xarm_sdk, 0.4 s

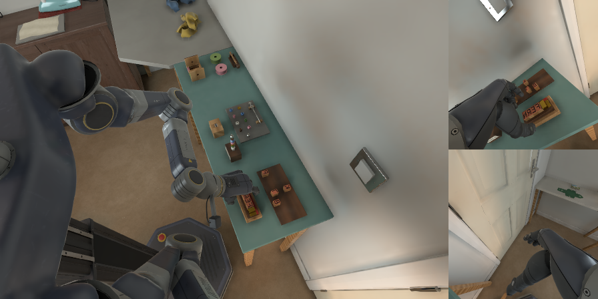R 346 -329 239, 41 27 -87, 19 -96 -20, 96, tips 15 -12 123, 21 106 124, 4 106 125, -13 107 122, -28 104 102. L 368 19 103, 12 0 -99, -99 -1 -12, 43, tips 15 -8 124, 16 -89 126, 6 -43 74, -10 -40 66, -22 -39 59. Base. Camera 281 -225 855, 10 49 -86, 94 -32 -8
right.set_servo_cartesian([345.9, -329.0, 239.0, -166.9, -26.2, 5.4])
right.set_gripper_position(850)
right.move_thumb(14.9, -12.0, 123.1)
right.move_index(21.1, 105.6, 124.2)
right.move_middle(3.9, 106.3, 125.3)
right.move_ring(-12.6, 106.7, 121.6)
right.move_little(-28.2, 104.4, 102.2)
left.set_servo_cartesian([367.7, 19.2, 103.3, -173.4, -0.2, -89.4])
left.set_gripper_position(384)
left.move_thumb(15.0, -7.9, 124.4)
left.move_index(16.2, -89.3, 125.8)
left.move_middle(5.8, -43.4, 74.5)
left.move_ring(-10.2, -39.9, 65.9)
left.move_little(-21.6, -38.8, 59.5)
base.move(0.0, 0.0, 0.0)

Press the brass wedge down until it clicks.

right.set_servo_cartesian([345.4, -327.6, 239.4, -167.0, -26.2, 5.5])
left.set_servo_cartesian([376.1, 81.4, 135.4, -170.4, -15.0, -91.9])
left.set_gripper_position(369)
left.move_index(14.8, -85.2, 125.7)
left.move_middle(5.7, -43.4, 74.6)
left.move_ring(-10.3, -39.8, 65.9)
left.move_little(-20.6, -39.3, 59.6)
base.move(-0.2, 0.0, 0.0)
